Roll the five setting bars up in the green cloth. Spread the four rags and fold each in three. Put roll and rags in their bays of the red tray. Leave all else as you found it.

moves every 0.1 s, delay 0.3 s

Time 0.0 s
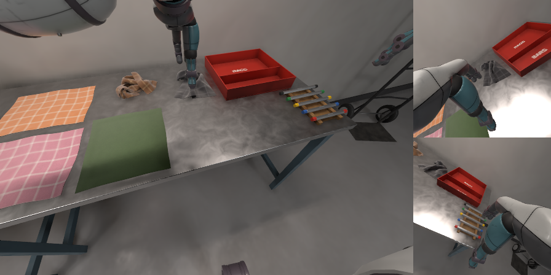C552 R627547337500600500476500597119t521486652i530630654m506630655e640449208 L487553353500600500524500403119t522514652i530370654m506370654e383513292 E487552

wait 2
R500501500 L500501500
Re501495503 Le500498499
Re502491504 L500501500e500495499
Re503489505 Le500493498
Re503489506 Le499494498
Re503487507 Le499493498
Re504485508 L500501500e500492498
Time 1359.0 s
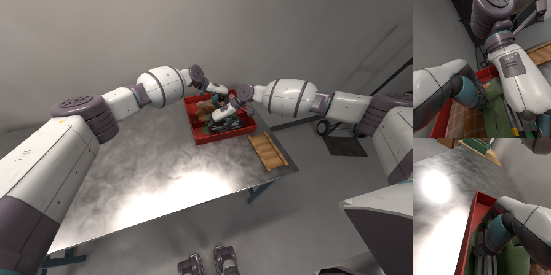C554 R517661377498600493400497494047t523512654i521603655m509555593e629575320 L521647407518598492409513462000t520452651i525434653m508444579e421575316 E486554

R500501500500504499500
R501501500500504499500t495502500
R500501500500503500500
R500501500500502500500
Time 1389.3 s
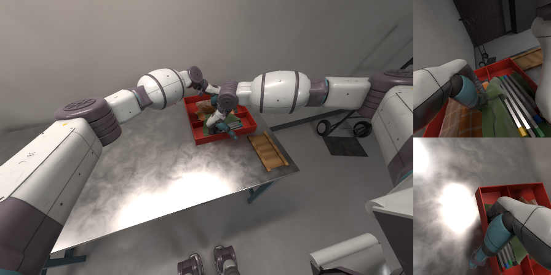C554 R520654361542588480421547540081t521486651i522619656m509554593e623564328 L521649405519597488409513461000t520452651i525434653m508444579e422578315 E486554

R503496501i500503499
R507497501e504494498
R511497502
R514497503
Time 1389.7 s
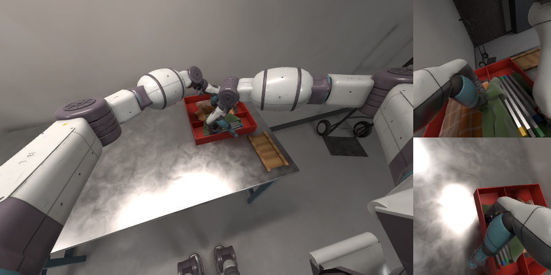C554 R521651362542588480421547540085t521486651i521628653m509554593e624563328 L521649405519597488409513461000t520452651i525434653m508444579e422578315 E486554

R517498503
R519497504
R519498504
R519499504
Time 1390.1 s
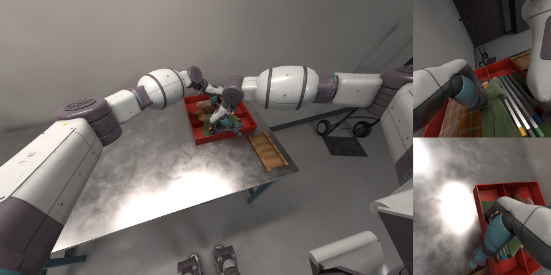C554 R525650362542588480421547540085t521486651i521629653m509554593e626561327 L521649406519597487409513461000t520452651i525434653m508444579e422578315 E486554

R518499503
R516498503499500500500
R514499502
R511500502
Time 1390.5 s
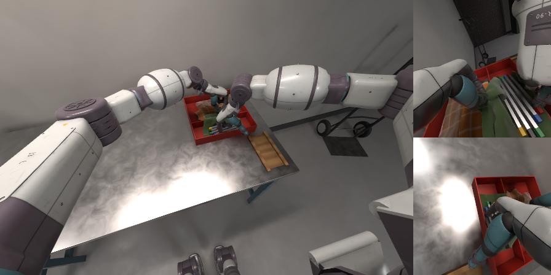C554 R533649364542588480421547540085t521486651i521629653m509554593e632559323 L521649405519597488409513461000t520452651i525434653m508444579e422578315 E486554

R508502502
R506503502
R505505501
R504506500
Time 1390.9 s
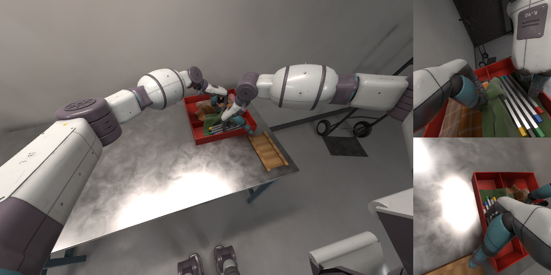C554 R539649365542588479421547539085t521486651i521629653m509554593e635559320 L521649405519597488409513461000t520452651i525434653m508444579e422578315 E486554

R503506500
R503506500e501498500
R502505501
R501504501
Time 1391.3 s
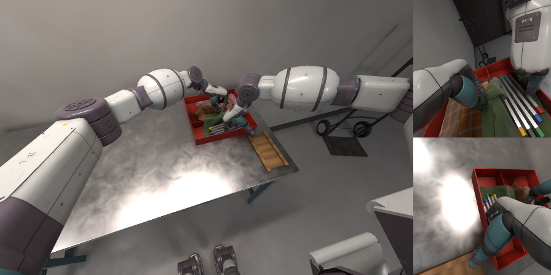C554 R541651366542588479421547539085t521486651i521629653m509554593e636559319 L521649405519597487409513461000t520452651i525434653m508444579e422578315 E486554

R501504500i500501500
R501505500
R501505501i500502499
R500505502i500503499
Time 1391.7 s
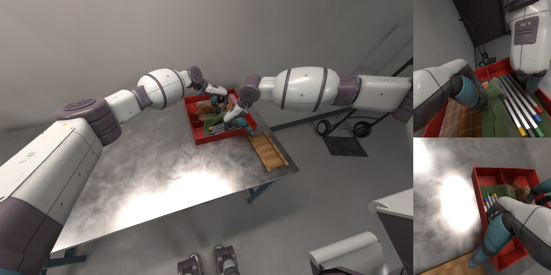C554 R541652366541589479421546539085t521486651i522628653m509554593e637558319 L521649405519597488409513461000t520452651i525434653m508444579e422578315 E486554

R500505502
R500505503i500506498
R501506503i500507497
R501506503i500508497
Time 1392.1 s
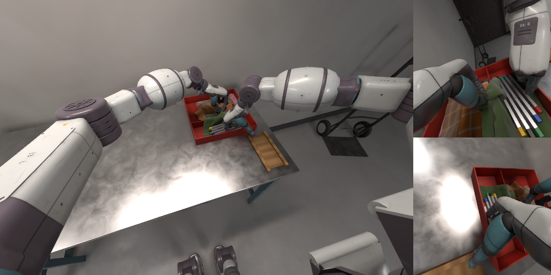C554 R541652366541589480420545539084t521486651i522626654m509554593e637559319 L521649405519597488409513461000t520452651i525434653m508444579e422578315 E486554

R500506504i500509497
hold
R500505503i500509496
R500502503
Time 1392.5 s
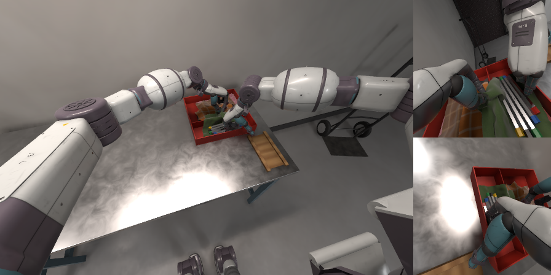C554 R541653368540589480420545539084t521486651i522626654m509554593e637559319 L521649405519597488409513461000t520452651i525434653m508444579e422578315 E486554

hold
R500500501i499505498
hold
hold
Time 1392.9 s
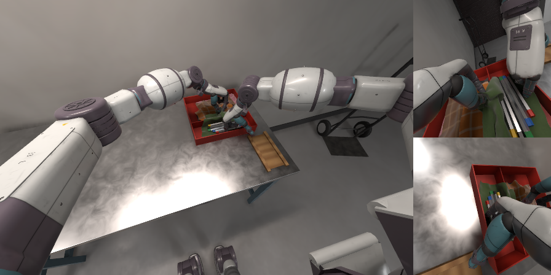C554 R541654368542588479421547539086t521486651i522630653m509554593e635559319 L521648405519597488409513461000t520452651i525434653m508444579e422577315 E486555

Ri498503498
Ri498502499
Ri498501499
Ri499502499
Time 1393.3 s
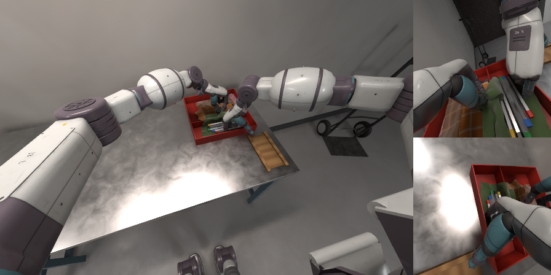C554 R541654368542588479421547539087t521486651i522633652m509554593e635559320 L521648405519597488409513461000t520452651i525434653m508444579e422578315 E486554

Ri499501499
Ri499500500
Ri500499500
hold
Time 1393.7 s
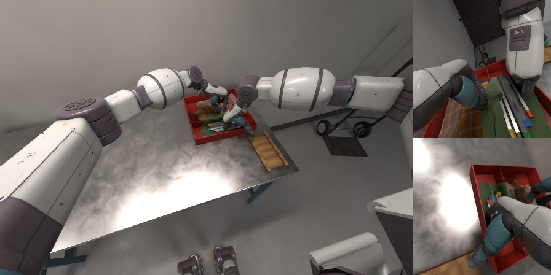C554 R541654368542588479421547539087t521486651i521632652m509554593e635559320 L521649405519597488409513461000t520452651i525434653m508444579e422578315 E486554

Ri500499500
Ri500499501
hold
hold
hold
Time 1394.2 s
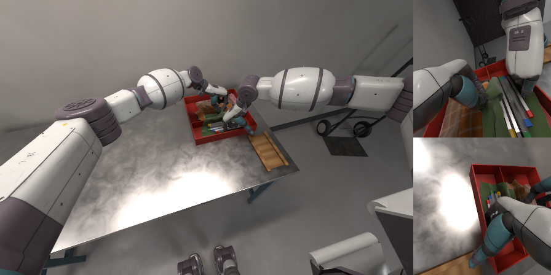C554 R541654368542588479421547539086t521486651i521631652m509554593e635559320 L521649405519597488409513461000t520452651i525434653m508444579e422578315 E486554

Ri501499500
hold
hold
Ri500501500
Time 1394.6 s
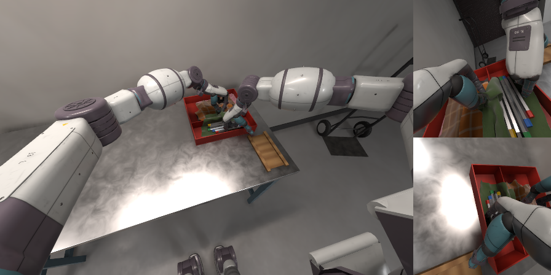C554 R541654368542588479421547539086t521486651i521630653m509554593e635559320 L521649405519597488409513461000t520452651i525434653m508444579e422578315 E486554

hold
hold
hold
hold
hold
